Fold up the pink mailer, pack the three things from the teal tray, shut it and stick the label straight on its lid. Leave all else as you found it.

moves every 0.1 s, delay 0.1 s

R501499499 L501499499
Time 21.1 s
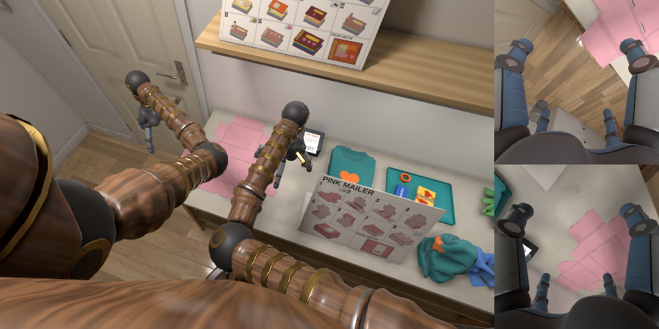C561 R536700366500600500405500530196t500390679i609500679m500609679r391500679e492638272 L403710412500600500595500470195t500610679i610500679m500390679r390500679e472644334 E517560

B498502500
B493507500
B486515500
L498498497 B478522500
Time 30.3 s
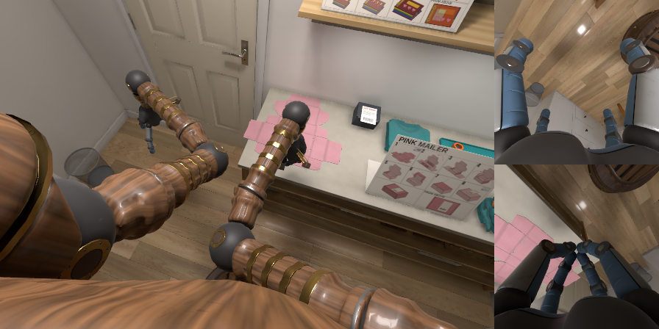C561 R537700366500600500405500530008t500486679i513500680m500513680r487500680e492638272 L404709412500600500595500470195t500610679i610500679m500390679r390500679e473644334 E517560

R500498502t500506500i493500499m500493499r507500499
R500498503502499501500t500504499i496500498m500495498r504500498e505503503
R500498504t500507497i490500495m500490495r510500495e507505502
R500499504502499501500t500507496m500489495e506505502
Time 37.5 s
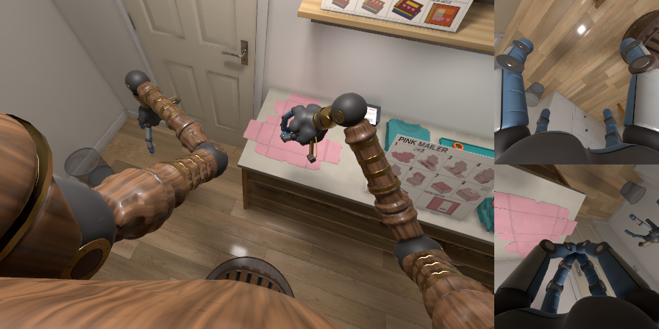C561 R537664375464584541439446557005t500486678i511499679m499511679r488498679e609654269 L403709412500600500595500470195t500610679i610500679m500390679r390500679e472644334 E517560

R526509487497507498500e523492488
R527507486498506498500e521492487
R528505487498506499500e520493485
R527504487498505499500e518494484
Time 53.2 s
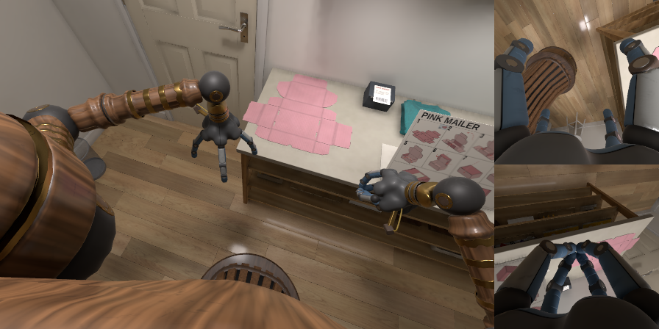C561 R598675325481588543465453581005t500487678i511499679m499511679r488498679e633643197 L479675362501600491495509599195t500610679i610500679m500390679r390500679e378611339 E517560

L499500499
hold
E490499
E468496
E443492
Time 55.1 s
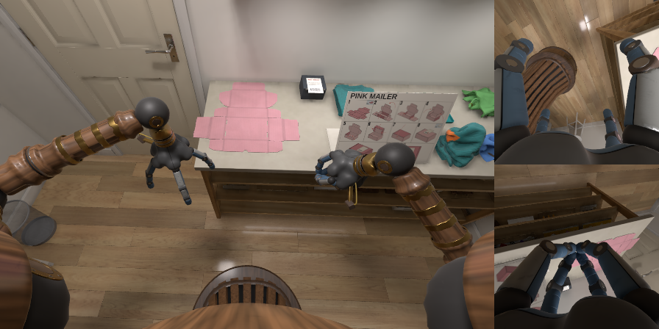C558 R566676350469588536443453567005t500486678i511498679m499511679r488498679e638643238 L441676349503600492465509593195t500610679i610500679m500390679r390500679e353611297 E500558

R497500511 L502500509500501500500
R495500523 L504500520500502500500
R492501537 L507500532500503500500
R489502547 L509501541501504500500
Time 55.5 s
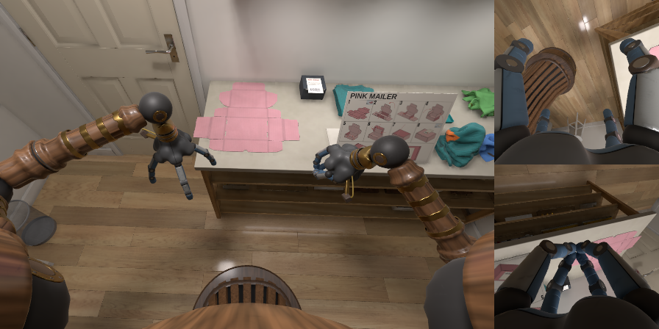C558 R565676357469588535443453567005t500486678i511498679m499511679r488498679e637644245 L443676356503600491467509594195t500610679i610500679m500390679r390500679e355611301 E500558

R488502552501501500500e482509551 L509501545501504500500
R488501553e481507550 L509500547501504500500
R487501553e486498551 L510500548501505500500
R487500555i496500498e490490552 L510500549501505500500
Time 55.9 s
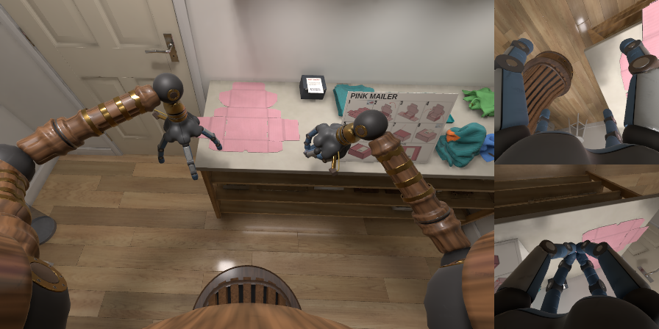C558 R559677380469589535443454568005t500486678i511498679m499511679r488498679e632646266 L447677376502600491474510596195t500610679i610500679m500390679r390500679e363608314 E500558

R487501558e489486553 L511500552502505500500
R486501561e487484554 L511500555502505500500
R486501562503500500500e485481553 L511503556502505500500
R486500562e482479552 L509508555502504500500
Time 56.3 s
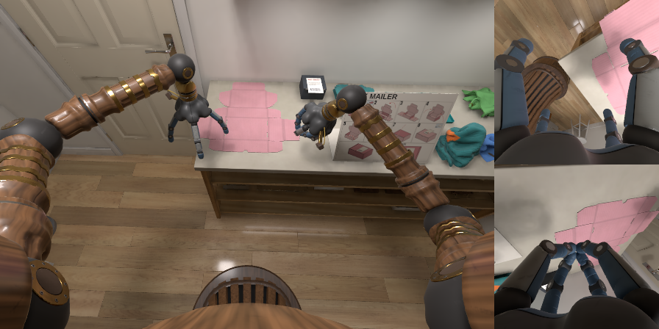C558 R553678406469589535443454568005t500486678i511499679m499511679r488498679e627640290 L451678399502599490481510598195t500610679i610500679m500390679r390500679e377603328 E500558

R487502562e478478551 L507515551502503500500
R487505561502501501500e474477549 L505523546502502500500
R490511558e467484543 L503528539
R494520553 L501529531
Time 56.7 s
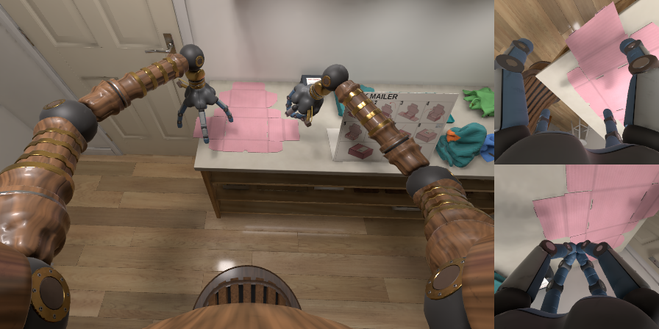C558 R547681433468588535443453567005t500487678i511499679m499511679r488498679e618630312 L455686421502599490486510598195t500610679i610500679m500390679r390500679e395600339 E500558

R497528544 L500525523502500501500
R500530536 L499518516
R502527526 L499510509
R502519518502501499500 L499504502
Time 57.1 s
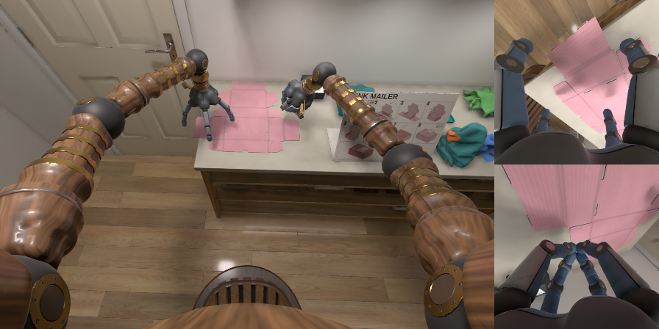C558 R546693452468588535443452567005t500486678i511499679m499511679r488498679e603625326 L455696431501600490486510598195t500610679i610500679m500390679r390500679e410602344 E500558

R502510510
R501503503 L499499498
hold
hold
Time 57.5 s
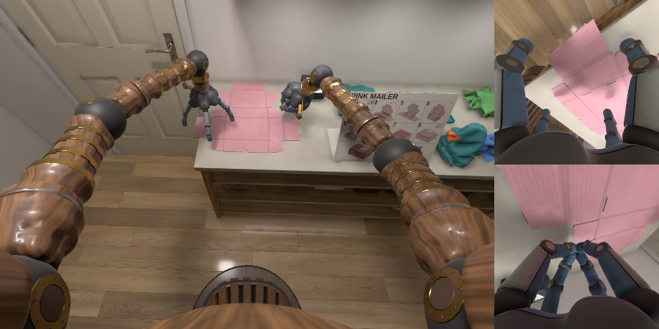C558 R547698456469588537443452567005t500486678i511499679m499511679r488498679e598624330 L455696431501600491486509599195t500610679i610500679m500390679r390500679e411602344 E500558

hold
hold
R499507499 L502507499
R498515498 L503515500
R498518498 L503517500
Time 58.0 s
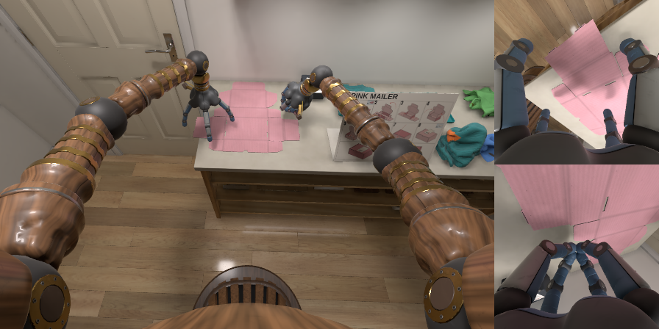C558 R547699457469588537444452567005t500486678i511499679m499511679r488498679e597624330 L455698432501600491486509599195t500610679i610500679m500390679r390500679e412603344 E500558

R499516498 L503515499
R499511497 L502511498
R499508497 L501508497
R499506498 L500507497
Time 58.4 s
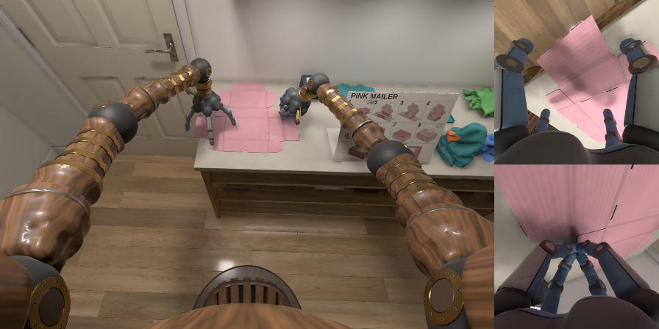C558 R546706456469588537444452567005t500486678i511499679m499511679r488498679e594626329 L456705432501600491486509599195t500610679i610500679m500390679r390500679e417606344 E500558

R499506498 L500506498
R499503498 L499503498
hold
Rt500503498i494500496m499493496r507499496
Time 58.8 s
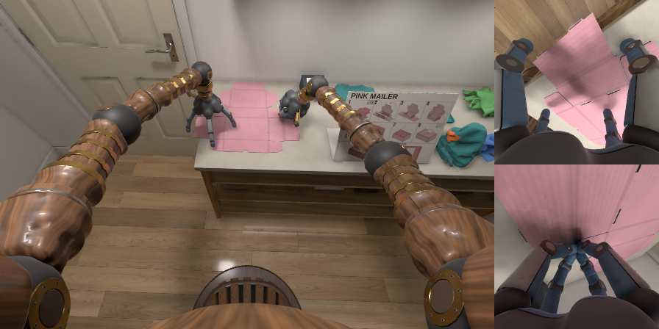C558 R546709456469587537444452567004t500488678i511499679m499511679r488499679e593627330 L457708432501600491486509599195t500610679i610500679m500390679r390500679e418607344 E500558

Rt500501499i497500498m500496498r504499498 L500499499
Ri497500498
Rm500496498r504500498
R499500498 L500499498
R496501497 L502500495
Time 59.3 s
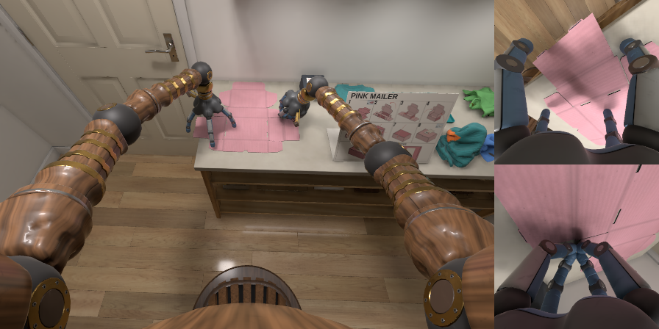C558 R546709456469588537444452567004t500487677i511499679m500511679r488499679e593627330 L457708432501600491486509599195t500610679i610500679m500390679r390500679e418607344 E500558

R494502494 L505502492
R493502487t500508495i486500491m499485490r514500491e502503497 L505501486e495502498
R495502481t500515490i475500482m499474481r525500482 L504500480e487503496
R497502477500496500500t500516489i474500481m500473480r526499481 L505500478499497499500e486504493
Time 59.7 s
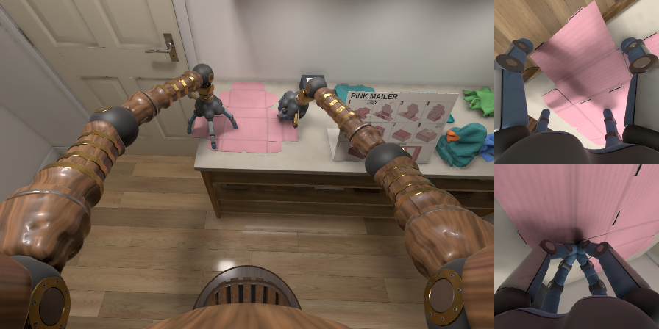C558 R544709454469587537444452567003t500488677i510500678m499510678r489499678e594628328 L458708429500600492485508599195t500612678i610500679m500390679r390500679e415608343 E500558

R497501475499492500500t500509493i484500489m500482488r517499488 L508500477499493499500t500497501e489507493
R498501473499490499500t500503498i493501496m500492495r508499495 L511499475499489499500
R498501471499487499500t500498500i500501500m500499499r501499499 L512500474499487499500t500496501
R498501468498485499500m500499499 L513500473499486500500
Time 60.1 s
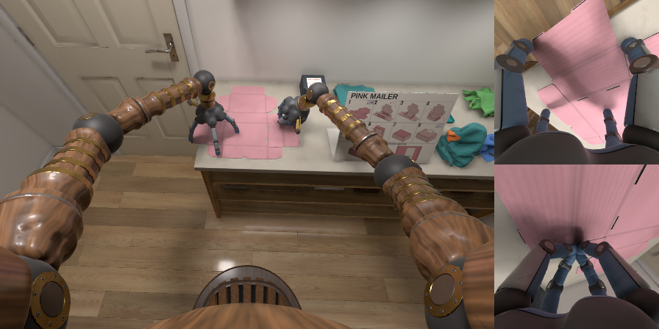C558 R543709444467588535437452561002t500488676i509499677m499509677r489498677e601632321 L461708420502600493475507596195t500611678i610500679m500390679r390500679e405611339 E500558

R499501466498485499500i500501500r502499499 L514500473499485500500
R499502465498484499500e511503490 L514500473499485499500t500497502
R498502465498484499500t500507496i489501493m500487491r513500492e511501491 L513500473499485499500
R498502465498485499500t500514491i479501484m500476482r524499483 L512500473498486499500
